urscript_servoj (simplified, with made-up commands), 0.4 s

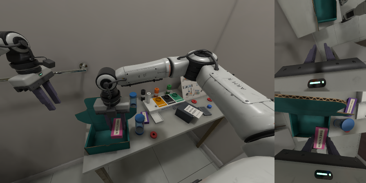R joints 101 23 -99 101 -80 84 -83, 427 -60 164, -1 0 -100, -36 -93 1, 49. L joints 116 15 -124 51 -54 87 -79, 602 186 260, 0 0 -100, -96 28 0, 34. Torso joints 394. Base. Camera 150 -37 559, 74 -34 -58, -42 -91 0
right: servoj([1.7707, 0.4021, -1.7299, 1.7548, -1.3985, 1.4648, -1.4475])
right: rq_move(158)
left: servoj([2.0289, 0.2681, -2.1708, 0.8909, -0.9388, 1.5221, -1.3822])
left: rq_move(187)
set_torso([0.394])
set_base([0.000, 0.000, 0.0000])

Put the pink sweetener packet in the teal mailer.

right: servoj([1.6898, 0.1254, -1.7514, 1.3862, -1.4277, 1.4285, -1.6072])
right: rq_move(160)
left: servoj([2.0283, 0.2692, -2.1709, 0.8932, -0.9387, 1.5203, -1.3814])
set_base([0.000, 0.000, -0.0003])
